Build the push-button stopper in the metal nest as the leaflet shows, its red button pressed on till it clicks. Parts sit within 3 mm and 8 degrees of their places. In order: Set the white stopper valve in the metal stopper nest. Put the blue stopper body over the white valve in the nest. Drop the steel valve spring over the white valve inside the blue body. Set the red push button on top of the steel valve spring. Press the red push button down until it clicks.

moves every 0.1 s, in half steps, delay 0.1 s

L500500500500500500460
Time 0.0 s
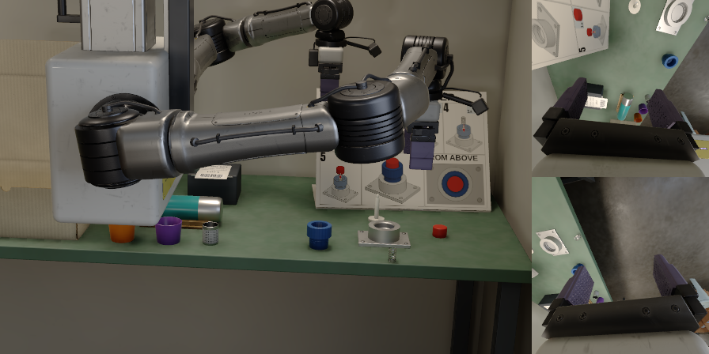C516 R568603630500600500494500400094e536568556 L537597744500600500494500400094e468574782

L505506498500500500460
L515514496500500500460
L533528491e522492495
L550544488e537494491
L562562486500500500460e549488486
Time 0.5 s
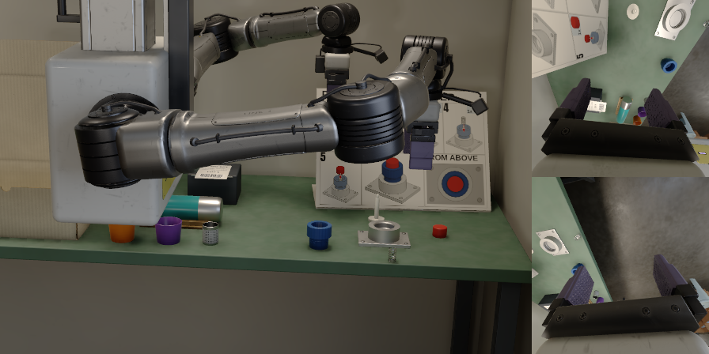C516 R568603630500600500494500400094e536568556 L542602743500600500495500400080e470572781

L568574484500500500460e554492484
L566582483501500498466e555494482
L561588485e556504480
L553592488e554512479
L545596489
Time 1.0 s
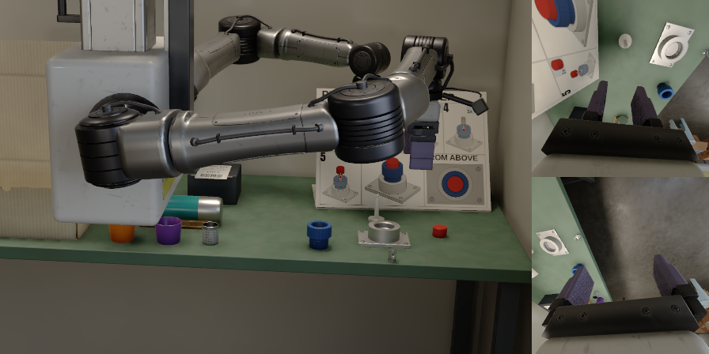C516 R568603630500600500494500400094e536568556 L559624739500600500495500400035e485571776

L535592492
L522584495
L512566499
L506548501
L503530499
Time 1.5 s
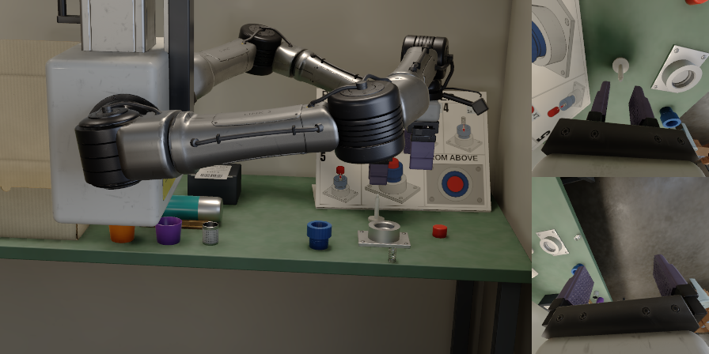C516 R568603630500600500494500400094e536569556 L566646737500600500495500400032e496576772

L500516500
hold
L499502502
hold
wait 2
L503508499
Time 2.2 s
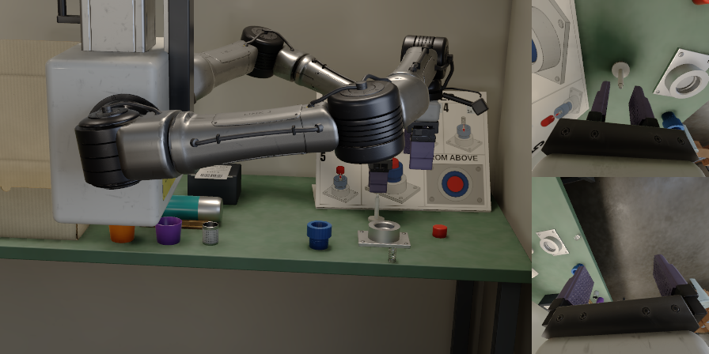C516 R568603630500600500494500400094e536569556 L566649737500600500495500400032e497577771

L503516499
L501526498
L500532500
L500530500
L500520500500500500468
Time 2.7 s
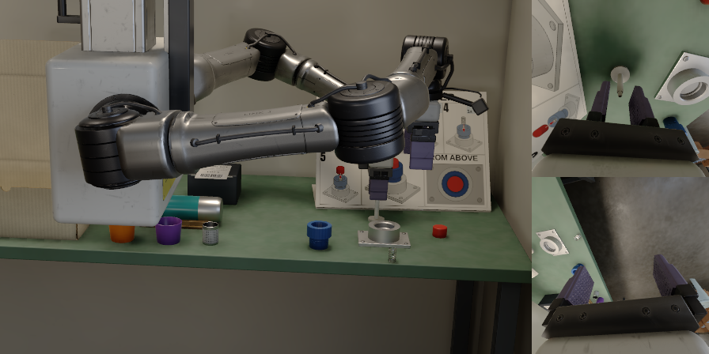C516 R568603630500600500494500400094e536569556 L567655737500600500495500400032e498579771

L500514500
L500508500
L500504500
hold
hold
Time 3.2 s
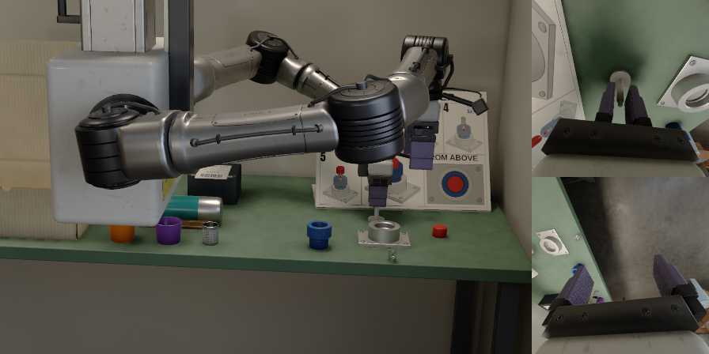C516 R568603630500600500494500400094e536569556 L567658737500600500495500400015e499580770

hold
hold
hold
L500490500
L499476497
L502460483
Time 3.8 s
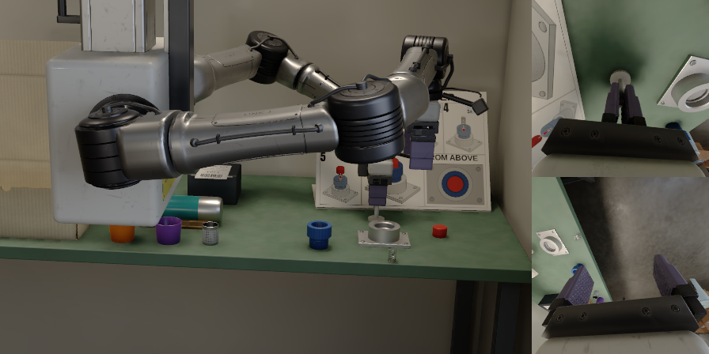C516 R568603630500600500494500400094e536569556 L567658737500600500495500400008e499580770

L501448465
L500452440
L499460420e530476479
L499472411e537478473
L500482411e542482469
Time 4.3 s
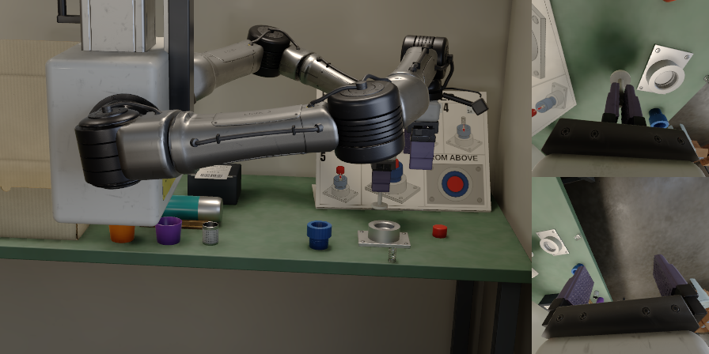C516 R568603630500600500494500400094e536568556 L567646724500600501495501400008e502575768

L500494422e539490470
L500502436e533494474
L498512457e526498477
L499516475
L501512489
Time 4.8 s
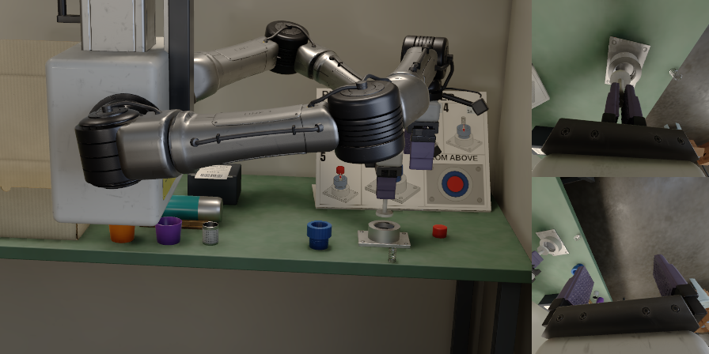C516 R568603630500600500494500400094e536569556 L567645705500600501495501400008e512572760

L501508498
hold
hold
hold
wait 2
L498506499
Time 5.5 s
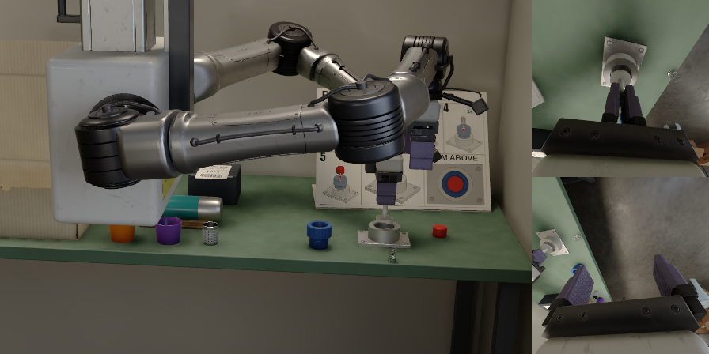C516 R568603630500600500494500400094e536569556 L567647704500600500495500400008e513573759

L498514499
L500518500
L500520500
L500522500
L500522500
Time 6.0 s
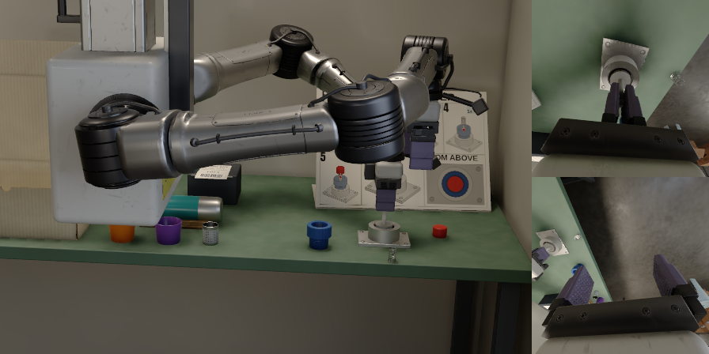C516 R568603630500600500494500400094e536569556 L566651704500600500495500400008e514575759

L500516500
L500510500
hold
L500502500
hold
hold
L500502500500500500510
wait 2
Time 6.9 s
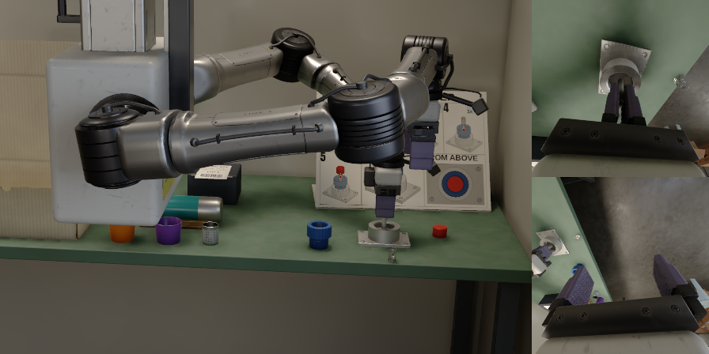C516 R568603630500600500494500400094e536569556 L566654704500600500495500400008e514576759

hold
hold
hold
hold
hold
L500486500500500500540
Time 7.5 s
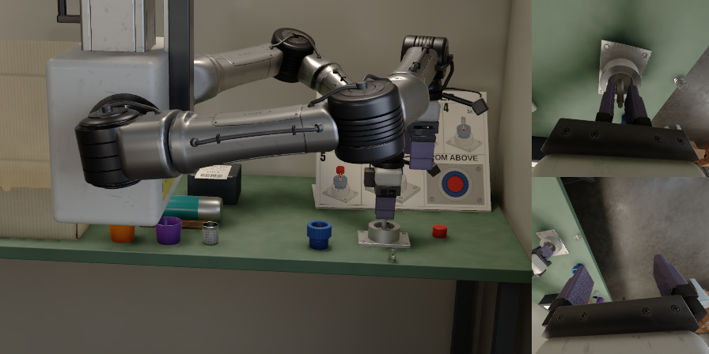C516 R568603630500600500494500400094e536569556 L566654704500600500495500400018e514577759

L500474500500500500540
L500466500500500500540
L494462499500500500533
L475468492e487484509
L453480486e483488512
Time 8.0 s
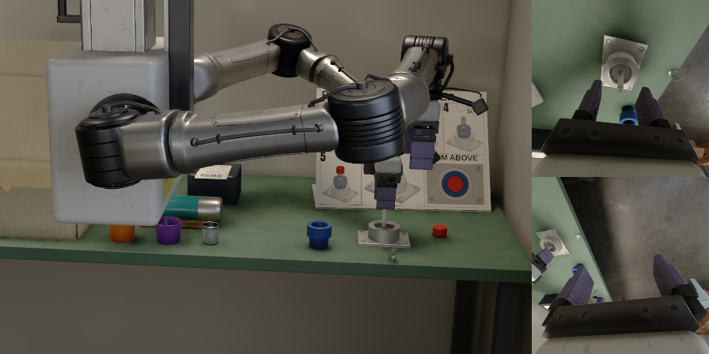C516 R568603630500600500494500400094e536569556 L565646704500600500495500400058e513574760

L430492480e474492521
L412500475e475500519
L405508472e479504516
L407514471e485508513
L419518474e488512512
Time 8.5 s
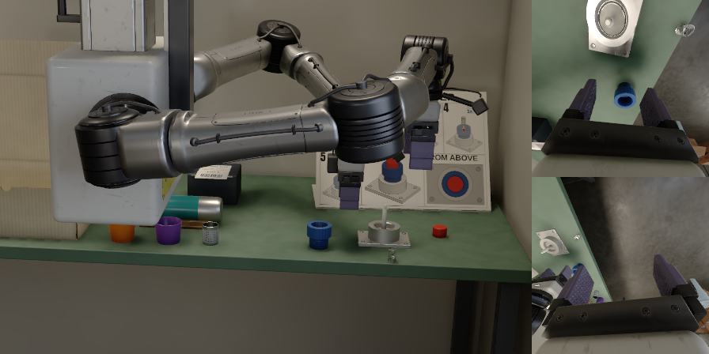C516 R568603630500600500494500400094e536568556 L544646697500600501495501400069e507573764

L435524482e496512505
L457526488
L477524493
L493520497
L498510499
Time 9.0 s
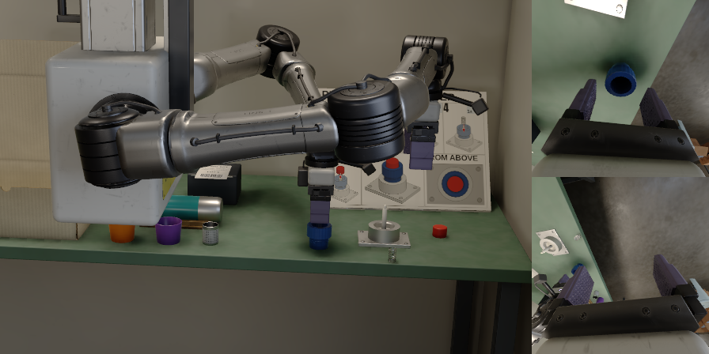C516 R568603630500600500494500400094e536568556 L530652693500600500495500400069e506576766

L500504500
hold
hold
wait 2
L502510501
L502520501
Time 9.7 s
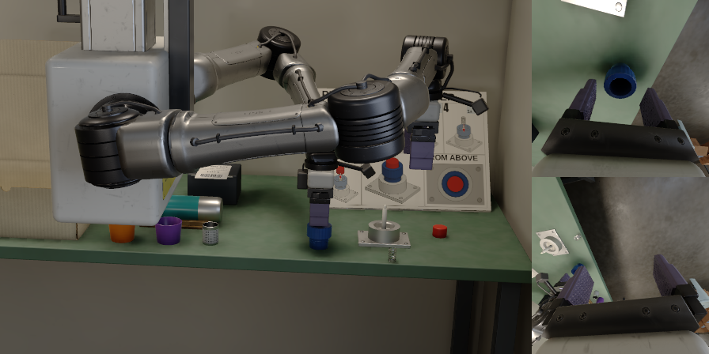C516 R568603630500600500494500400094e536568556 L530653693500600500495500400069e506577765

L500526500
L500526500498500499460
L500522500498500499460
L500514500500500500460
L502506501500500500460
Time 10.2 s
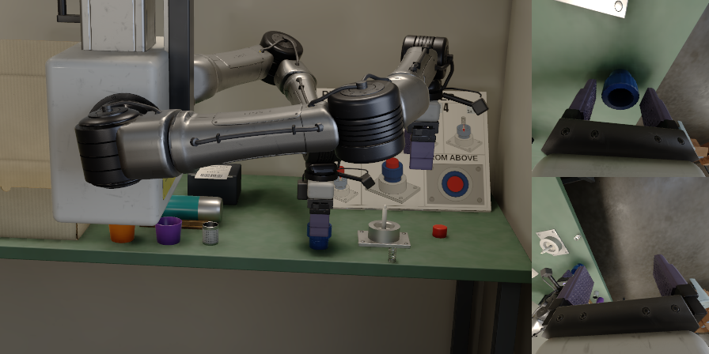C516 R568603630500600500494500400094e536568556 L531659693500600500495500400066e507580765

L500502500500500500460
L500500500500500500490
L500500500500500500490
L500500500500500500490
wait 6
L500488500
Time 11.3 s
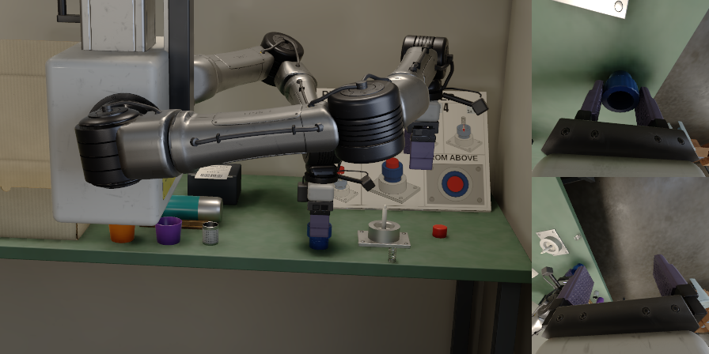C516 R568603630500600500494500400094e536568556 L531660693500600500495500400050e508580765

L502474501
L508458502
L518442504
L537434511
L557432516
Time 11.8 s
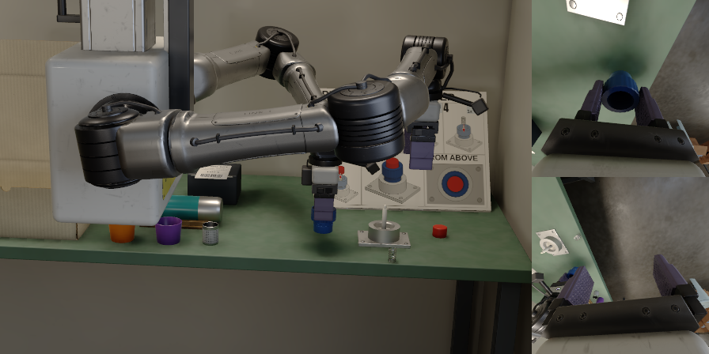C516 R568603630500600500494500400094e536568556 L534649694500600500494500400050e506577766

L572442521
L580454523
L582466524
L582476524
L572490521e523490480
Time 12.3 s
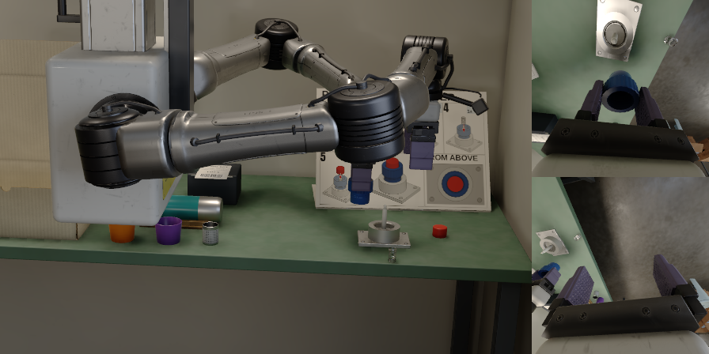C516 R568603630500600500494500400094e536568556 L554636700500600500494500400050e506571765

L560498518
L541508511
L523514507
L510512503
L502508501
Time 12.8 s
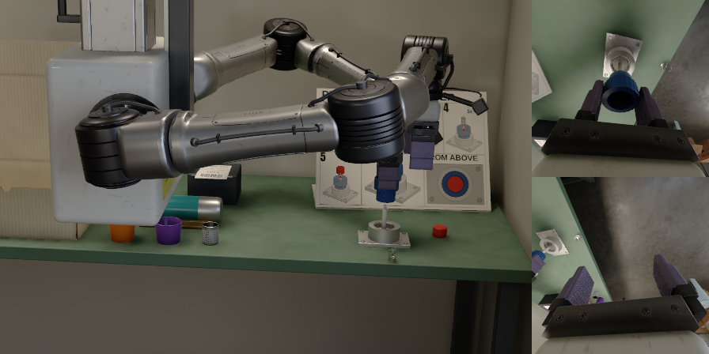C516 R568603630500600500494500400094e536568556 L567637704500600500494500400050e511571761

hold
hold
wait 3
L500510500
L500518500
L500528500
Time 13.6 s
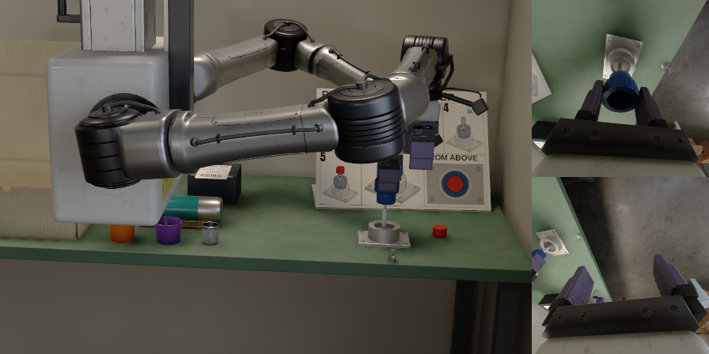C516 R568603630500600500494500400094e536568556 L567638704500600500494500400050e511571761

L500532500
L500538500
L500540500
L500540500
L500536500e507506495
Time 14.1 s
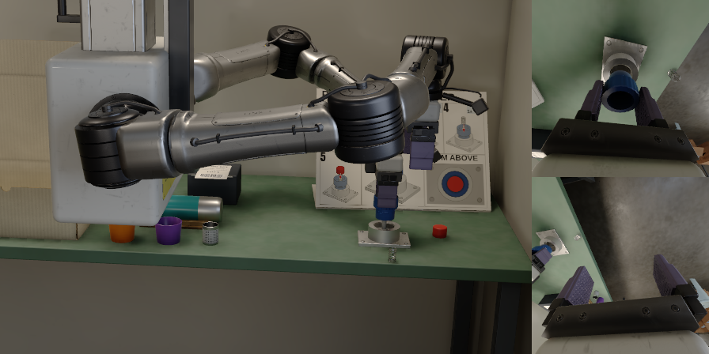C516 R568603630500600500494500400094e536568556 L567648704500600500495500400050e513576760

L500526500e508502493
L500516500e504506497
L500508500
hold
hold
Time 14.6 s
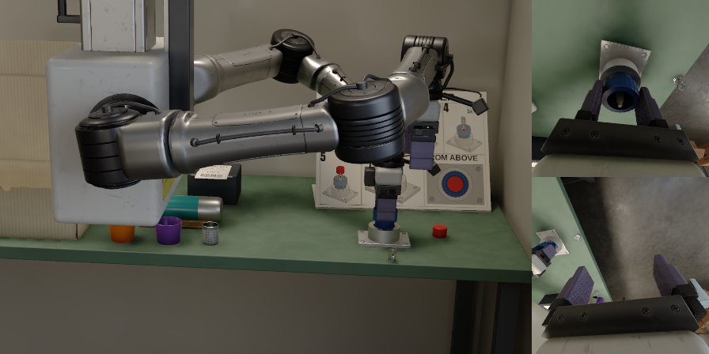C516 R568603630500600500494500400094e536569556 L567654704500600500494500400050e514577759

L500502500500500500510
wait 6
L500500500
hold
hold
L500488500
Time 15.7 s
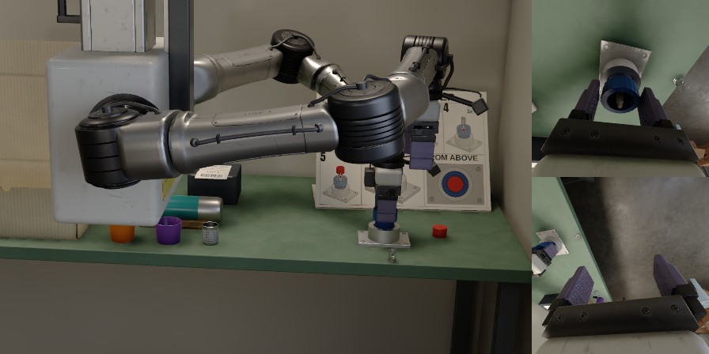C516 R568603630500600500494500400094e536569556 L567654704500600500494500400060e514577759

L500476500
L500468500
L499464497500500500473
L501470480
L500480458
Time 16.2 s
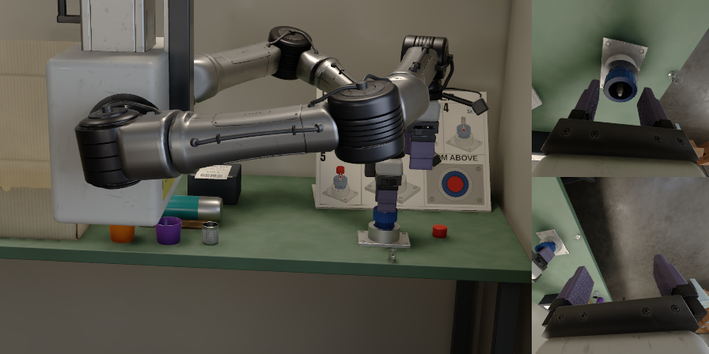C516 R568603630500600500494500400094e536569556 L567647704500600500495500400060e513575760

L501492434
L502506417e549494448
L502520412e553498441
L501530419e549504439
L500538436e539516450
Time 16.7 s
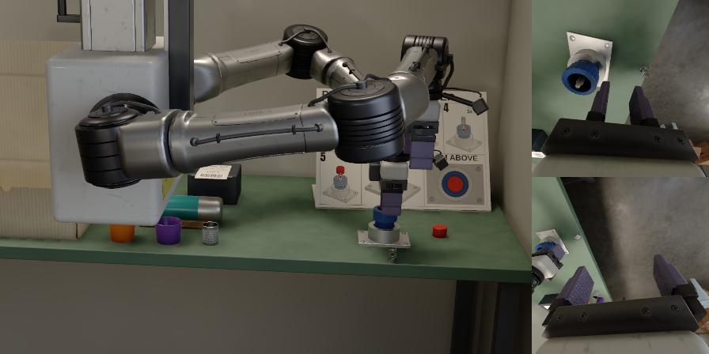C516 R568603630500600500494500400094e536568556 L567647685500600500494500400033e523573749

L499542455
L501538476
L500532491
L499518497
L500510500
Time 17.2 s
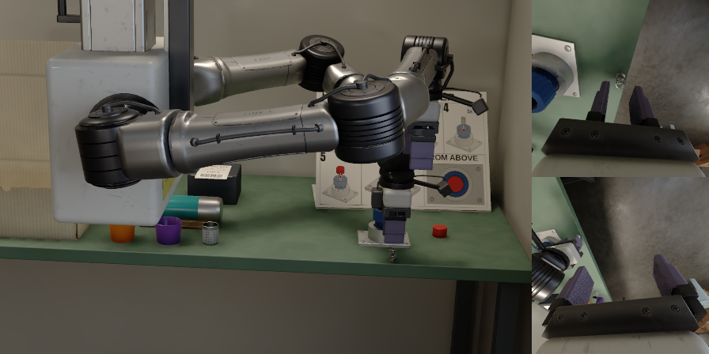C516 R568603630500600500494500400094e536568556 L567657675500600500495500400033e530578740

hold
hold
hold
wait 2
L500506500
L500512500
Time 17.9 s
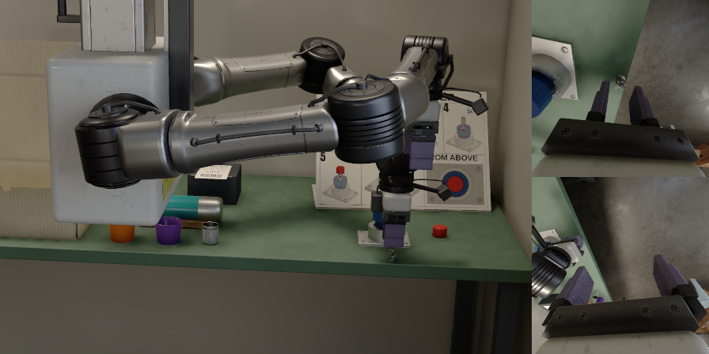C516 R568603630500600500494500400094e536568556 L567658675500600500494500400033e530579740

L500516500
L500516500500500500477
L500514500
L500508500
hold
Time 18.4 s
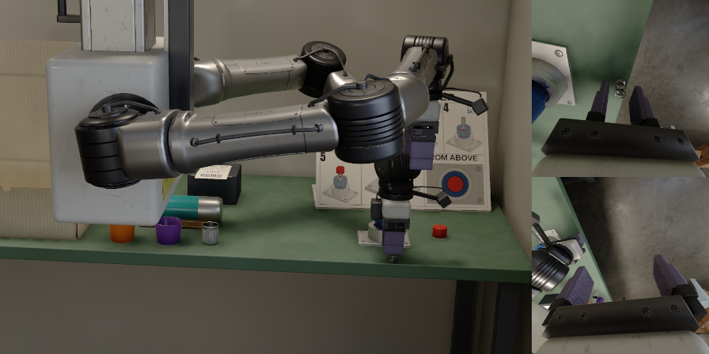C516 R568603630500600500494500400094e536568556 L567662675500600500494500400033e531581739

hold
hold
hold
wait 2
L502490501
L502474501
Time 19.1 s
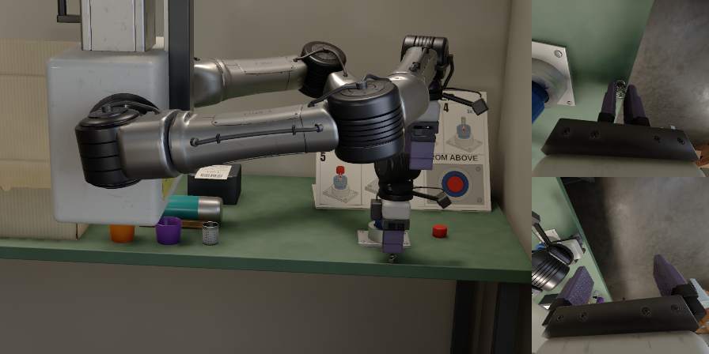C516 R568603630500600500494500400094e536568556 L567662675500600500494500400015e531582739

L501452507
L499434520e484462519
L498426541e469456536
L497428561e459464549
L497440576e451476556
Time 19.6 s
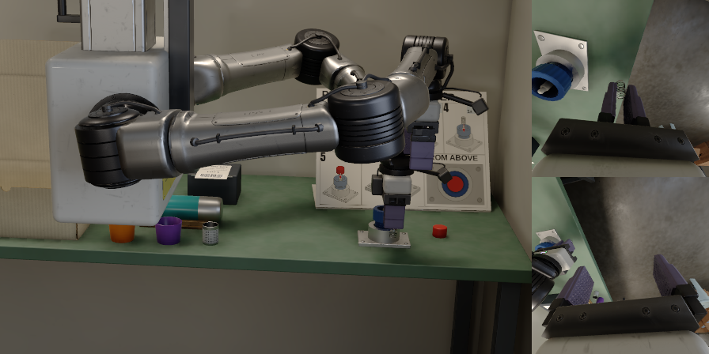C516 R568603630500600500494500400094e536569556 L567648679501600500494500400015e527574745

L498454583e450486554
L498474579e452496548
L498488568
L499504548
L500514529
